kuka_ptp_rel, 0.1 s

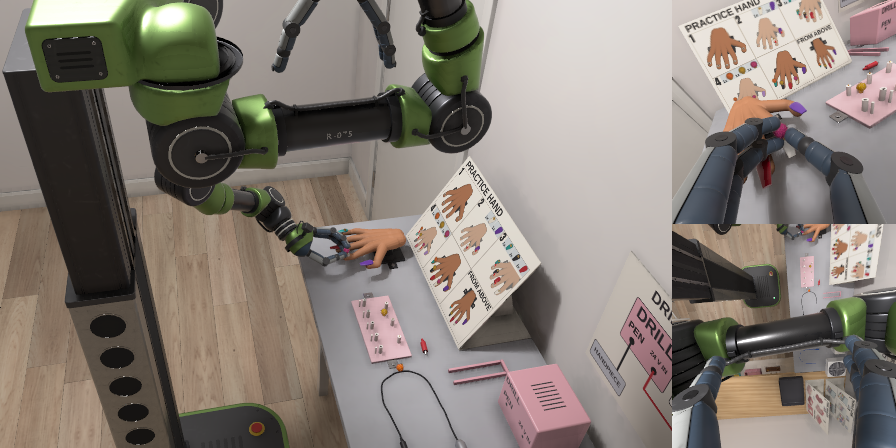R joints -5 80 125 -4 115 2, 276 -199 1627, 0 0 -100, 100 0 0, 126, tips 0 -75 146, 12 74 147, -12 74 147. L joints 41 -12 66 62 -80 -46, 419 238 853, 92 -27 -27, -37 -83 -43, 2, tips 0 9 144, 12 -12 147, -12 -6 146. Torso joints 808. Base. Camera 88 -982 2021, 19 74 -65, 98 -22 3

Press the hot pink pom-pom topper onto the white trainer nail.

R: PTP_REL {A1 0.04, A2 0.04, A3 0.07, A4 0.03, A5 -0.09, A6 -0.02}
L: PTP_REL {A1 0.02, A2 -0.21, A3 0.46, A4 -0.04, A5 -0.13, A6 0.19}
L: GRIP(0.0)
